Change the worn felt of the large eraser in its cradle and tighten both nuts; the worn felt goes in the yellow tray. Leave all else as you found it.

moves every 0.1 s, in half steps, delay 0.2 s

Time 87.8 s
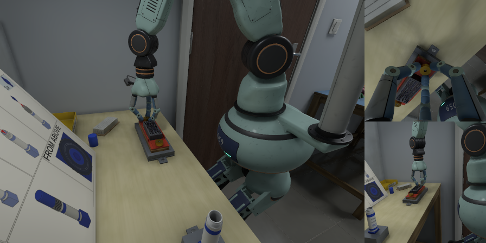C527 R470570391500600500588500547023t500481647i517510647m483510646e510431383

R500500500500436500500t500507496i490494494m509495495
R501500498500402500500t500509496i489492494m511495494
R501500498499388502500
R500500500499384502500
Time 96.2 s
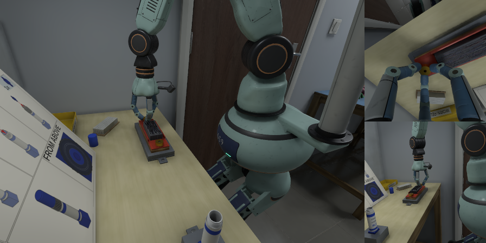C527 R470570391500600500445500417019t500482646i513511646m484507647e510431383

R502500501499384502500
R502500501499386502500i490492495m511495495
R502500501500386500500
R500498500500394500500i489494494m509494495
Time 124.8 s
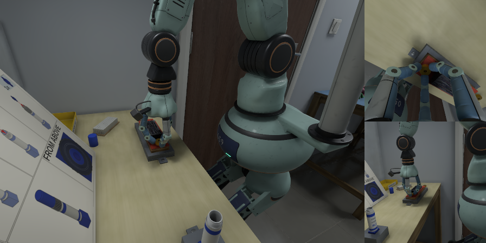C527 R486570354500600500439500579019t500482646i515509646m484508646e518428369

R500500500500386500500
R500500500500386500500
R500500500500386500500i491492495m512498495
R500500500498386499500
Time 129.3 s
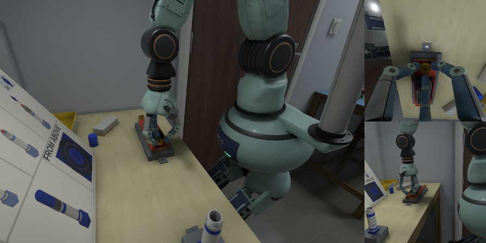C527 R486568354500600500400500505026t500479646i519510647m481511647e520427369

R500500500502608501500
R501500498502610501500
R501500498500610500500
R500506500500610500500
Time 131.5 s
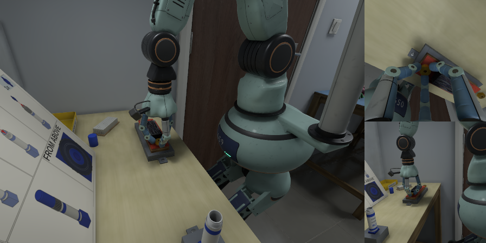C527 R486570354500600500444500583020t500482646i516509646m484508646e518428368

R499500502500384500500
R500500500500384500500
R500500500500384500500i490493495m511498495
R500500500498382499500
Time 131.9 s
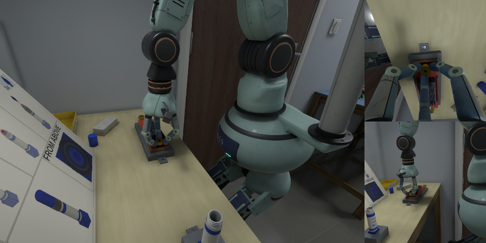C527 R486570354500600500400500510019t500482646i516509646m484506646e518428369

R500500500498382499500
R500500500500384500500
R500500500500382500500
R500500500500382500500
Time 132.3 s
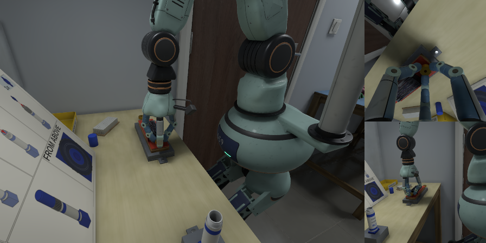C527 R486570354500600500422500438020t500483646i516509646m485508646e518428369

R500500500500384500500
R500500500500386500500
R500500500500384500500
R500500500500384500500
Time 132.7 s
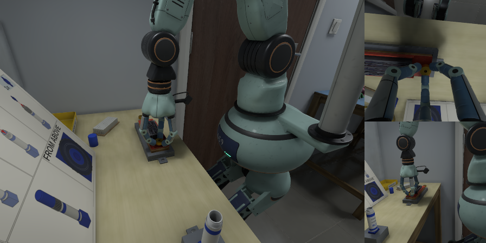C527 R486570354500600500509500400020t500483646i516509646m485509646e518428369

R500500500500382500500
R502500501498386499500
R502500501498384499500
R500498500500390500500
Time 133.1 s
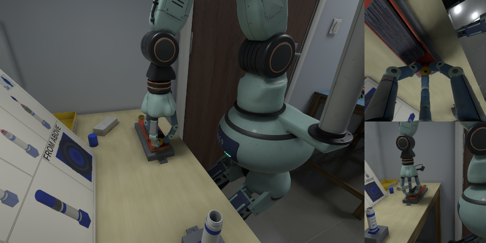C527 R486570354500600500582500443019t500483646i516508646m485509646e518428369

R500496500500430500500
R499494502
R499494502
hold
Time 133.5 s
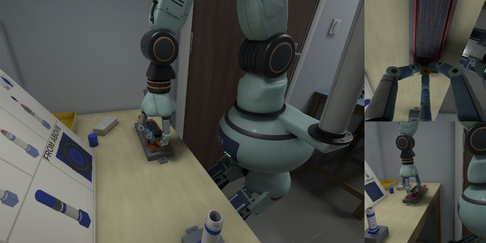C527 R486569354501600500600499502019t500483646i516508646m485509646e518428369

hold
hold
R500484500
R501470498500506500500t500508496i489495495m509494495
R507466490500536500500
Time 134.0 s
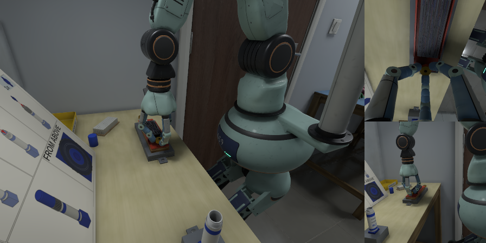C527 R486569354501600500600499502019t500483646i516508646m485509646e519427369

R512470479500568500500
R512482473500586500500
R513494471500594500500
R514500469501600498500
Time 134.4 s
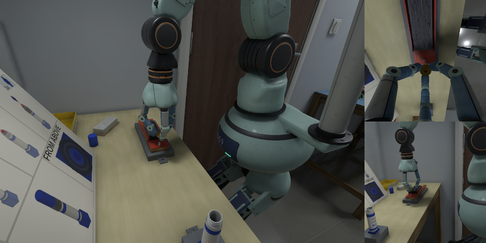C527 R487563353500600500599500483019t500483646i516509646m485509646e525424371

R514500469501598498500
R514500469500600500500
R516500470500600500500
R515500472500600500500
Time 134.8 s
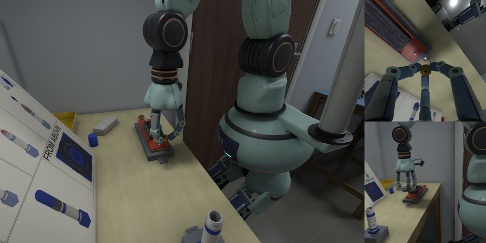C527 R490561346500600500564500423019t500483646i516509646m485509646e527424369

R513500471500600500500
R514502469500600500500
R513506471498594499500
R513532475498582499500
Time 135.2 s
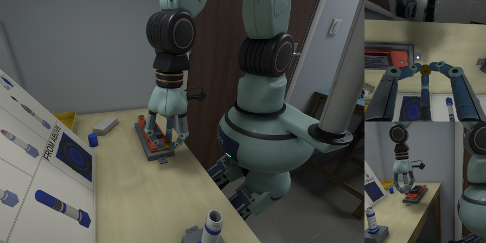C527 R493561339500600500484500401019t500483646i516509646m485509646e527424367

R510560483500564500500
R505568489500536500500
R502558496
R500544500
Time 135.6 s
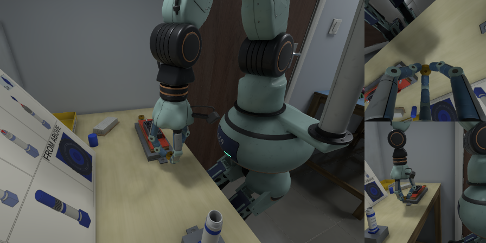C527 R496568334500600500430500429019t500483646i516509646m485509646e522428360

R500528500
R500512500500500500500
hold
hold
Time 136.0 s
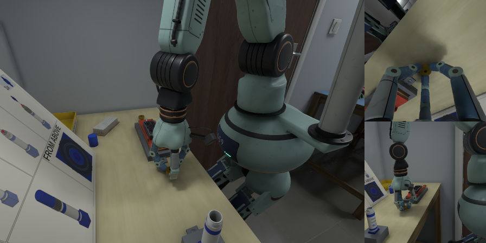C527 R496579333500600500427500432019t500483646i516509646m485509646e515434354

Rt500504499i494497498m505498498
R500498500t500499500i500499500m501500500
Rt500498500i502501500m498501500
R500496500t500496500i503502500m496502500
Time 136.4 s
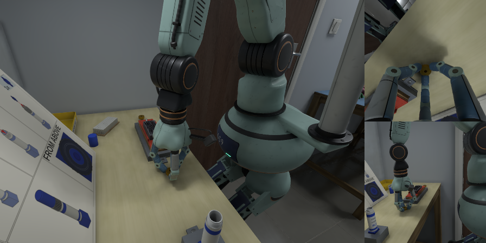C527 R496579333500600500427500432020t500482646i516509647m484509646e515434354

R500484500t500490500i509506500m490505500
R499470502t500478500i518511500m481511500
R498446505500502500500t500470500i526515500m474515500
R493428515500504500500
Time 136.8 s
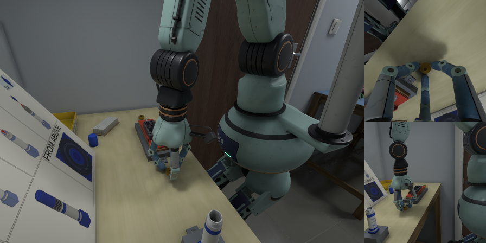C527 R496577333500600500427500432030t500477646i520511647m480511646e516433355

R480432539500510500500t500488500i512507499
R465448563501516498500
R454474578501518498500
R450492587500520500500m499501500
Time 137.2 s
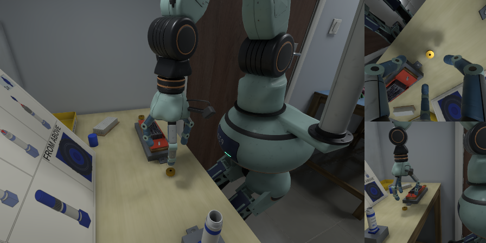C527 R493562339499600500423499436088t500448646i545526647m455525647e525425365

R451500590502522501500
R450502587502522501500
R453504582502520501500
R458508575502518501500
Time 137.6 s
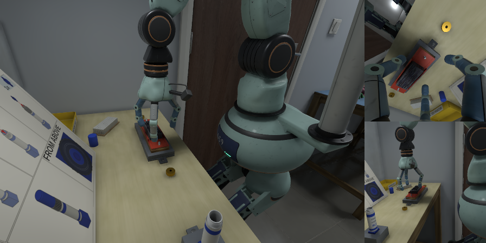C527 R482560358500600499414500449090t500447647i546526646m454526646e526423373

R473516551502512501500
R487522525502506501500
R495518506
hold
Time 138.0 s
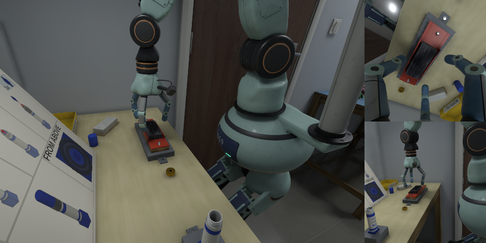C527 R475562371500600499409500459090t500447647i546526646m454526646e521425376

hold
hold
hold
R502508501
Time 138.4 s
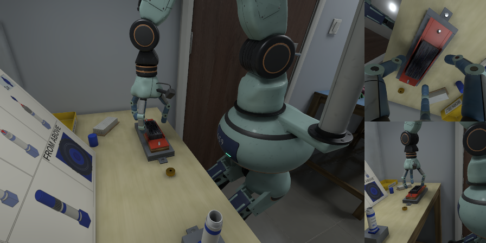C527 R475564372500600500409500459090t500447647i546526646m454526646e518426376

R501516503
R499524502
R500526500
R502524501
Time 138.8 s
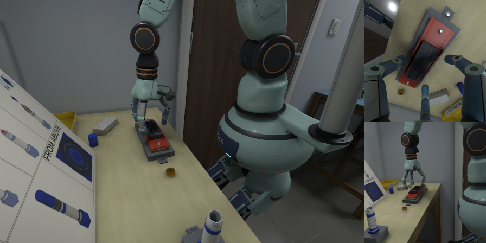C527 R475566372500600500409500459090t500447647i546526646m454526646e517427376

R502518501
hold
R500502500
hold
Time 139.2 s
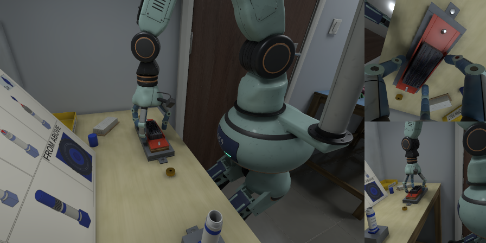C527 R475571372500600500409500459090t500447647i546526646m454526646e513430375

hold
Rt500505500i495498500m504497500
hold
Rt500505500i495498500m504498500
Rt500505500i496497500m505498500
Ri496497500m505498500
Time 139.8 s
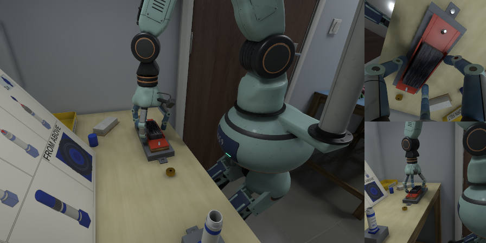C527 R475571372500600500409500459083t500451647i543525646m457525647e512430375

Rt500502500i497498500m503498500
Rt500505499i493496499m506496499
Rt500509498i489493498m510494498
R500496500m509494498
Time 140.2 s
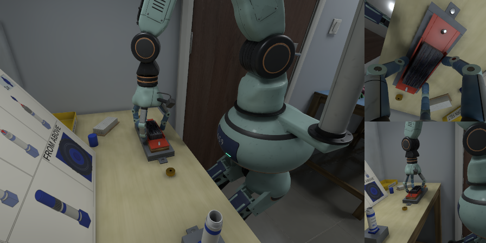C527 R475571372500600500409500459076t500454647i540523647m461523647e512430375

R500486500t500513498i492492498m508492498
R500478500t500510499i497493500m503493500
R500474500t500508499i502494500m498495500
R498468495t500506500i504495501m496496501
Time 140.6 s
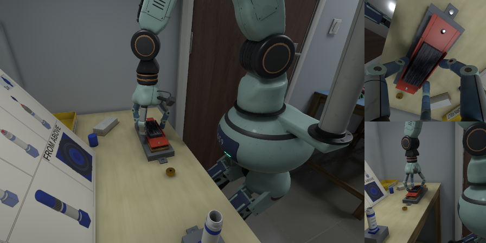C527 R475569372500600500409500459066t500455646i532522645m467522645e514429376

R497460483i503497500m496497500
R495464456t500505499i503498500m497498500
R492482424t500505499m497498500
R487496402i502499500m498498500
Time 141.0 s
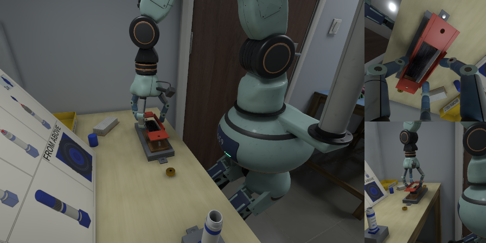C527 R475561369500600500409499459070t500454647i535521646m464522646e520426376

R486500393t500507499i499496500m501496500
R486504393t500510499i496494499m505494499
R487508396t500511499i495493499m506493499
R490530414t500508499i494495499m506495499
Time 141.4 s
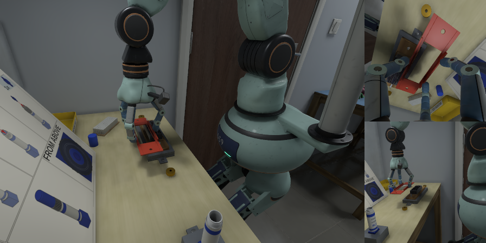C527 R472560348500600500409500459070t500455646i536522646m464522646e519427370

R492564448t500507499i496497499m503497499
R496578474t500506499i498497499m501497499
R500564491t500505500i500497500m500497500
R500544500t500504500i501497500m500497500
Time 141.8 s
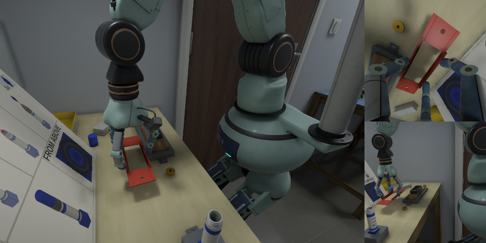C527 R470567333500600500409500459070t500455647i535522646m465522646e512434360

R501530503500500500500t500505499i499496500
R500518500t500507499i497495500m503496500
Rt500508499i496495499m504495499
R500502500i497495499
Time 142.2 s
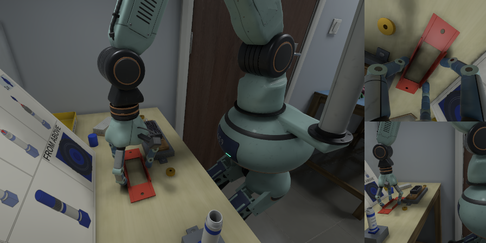C527 R470578332500600500409500459071t500454647i535522646m464523646e506440356

Rt500507499i499496499m502496499
Rt500506499i500497500m500497500
Rt500503500i500498500m500498500
Rt500500501i499500500m501500500
R500500500t500498500i501501500m498501500
R500498500t500496500i504502500m496502500
R500490500t500493499i510504500m491504500
R500476500m492503500
R501452507t500498500i506502500
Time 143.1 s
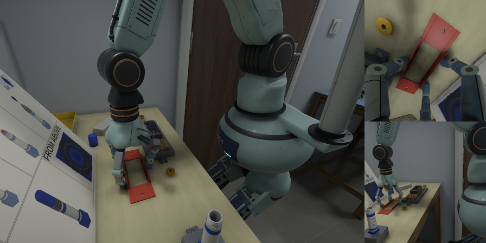C527 R470579332500600500409500459074t500452647i536523646m463524646e505440356

R503424517t500501500
R505422542
R510444577
R512468600
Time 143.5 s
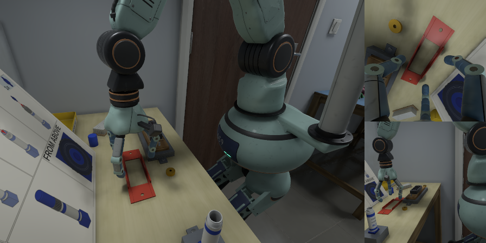C527 R470568334500600500409500459088t500447647i544526646m456526646e512434360

R515488608
R515500609
R515502609
R512508586
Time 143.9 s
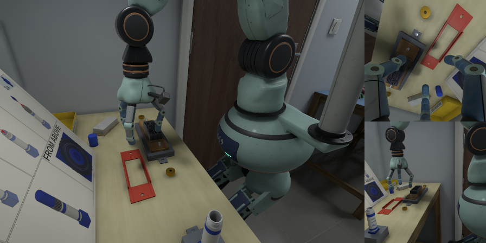C527 R473560353500600499409500459088t500448647i545526646m455526646e520426371

R508518552
R503520523
hold
hold
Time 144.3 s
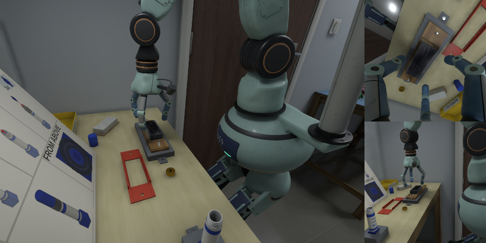C527 R475561370500600499409500459088t500448647i545526646m455526646e521425376

hold
hold
hold
R500516500t500510500i496497500m504497500
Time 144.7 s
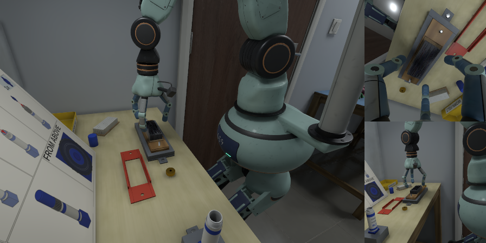C527 R476563372500600500409500459088t500448647i545526646m455526646e520426376

R502530501
R502534501t500505500i496497500m504497500
R500528500t500503500i496497500m504497500
R500516500i496497500m504497500
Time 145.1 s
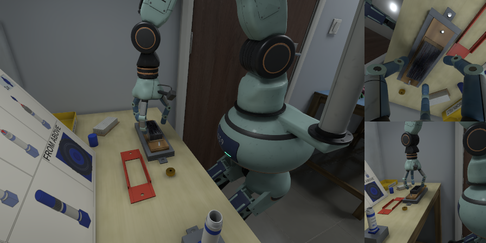C527 R476565372500600500409500459082t500453647i543525646m457525646e517427376

R500506500t500501500i499499500m501499500
Rt500505499i494497499m506497499
Rt500501500i499500500m501500500
Rt500504500i495498500m505498500
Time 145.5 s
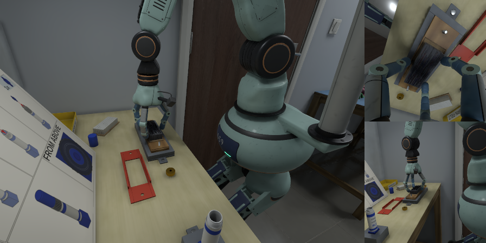C527 R476570372500600500409500459071t500458647i538522646m462522646e513429375

Rt500504501i496498501m504498501
Rt500505500
Rt500504500i496498500m504498500
Rt500501500i499499500m501499500
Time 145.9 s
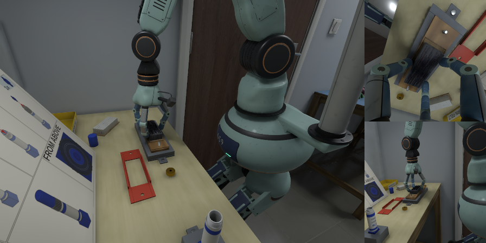C527 R476570372500600500409500459062t500462647i534520646m466520646e513429375

Rt500504499i495497499m505497499
Rt500508498i491494498m509495498
Rt500510497i489493496m511493496
R500498500i491494497m508494497
R500486500t500511497i492494497m507493497
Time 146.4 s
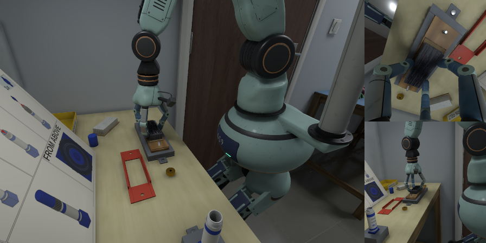C527 R476570372500600500409500459054t500465646i530518646m470518646e513429375

R498472499t500511497i496494499m504494499
R489452500i498494499m503494499
R474438499t500509498i500493500m501494500
R441448500t500507499i502494500m499495500
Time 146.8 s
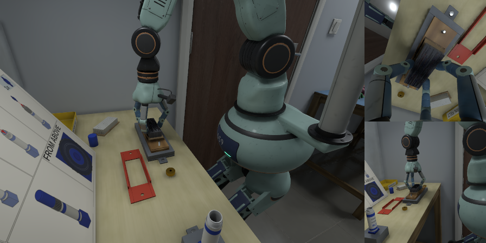C527 R476568372500600500409500459046t500466646i524517645m475517645e516428376

R408470500t500506499i504496500m497496500
R390488501t500505499i504497501m496497501
R388498500t500505499i504498501m496498501
R388500500t500504499i504499501m496498501
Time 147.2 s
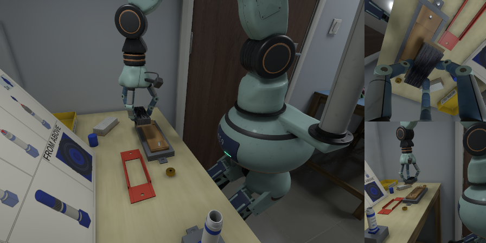C527 R467557372500600500409500459047t500465647i525516646m475517645e518427377

R392500502499500502500m496499500
R390502501m496499500
R388502500t500503499i503499500
R388500500t500504499i502498500m498497500
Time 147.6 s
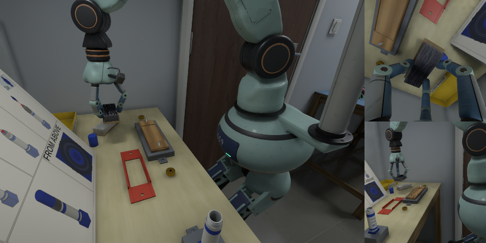C527 R439556373501600500409501459050t500465647i527517646m474518646e504436376

R388500500t500508498i497495499m502494499
R388502500t500511497i493493497m507492498
R393504500t500511497i493493497
R401516502t500509497i496494498m504494498
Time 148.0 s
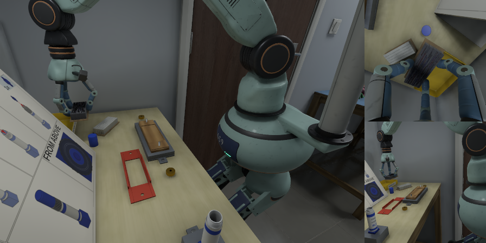C527 R415556373501600500409501459052t500465647i528517646m471517646e489450377

R414530501t500508498i498495499m502495499
R447538501t500507498i500496499m501496499
R478534499i500495499
R496518500t500508498i498494499m502495499
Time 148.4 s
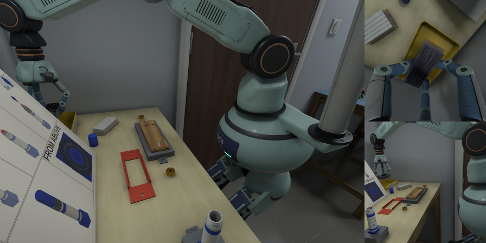C527 R393559373501600500409501459050t500465647i527517646m472517646e476472377

Rt500511497i496493498m504493498
R500500500t500512497i495492498m505492498
Rt500511497
hold
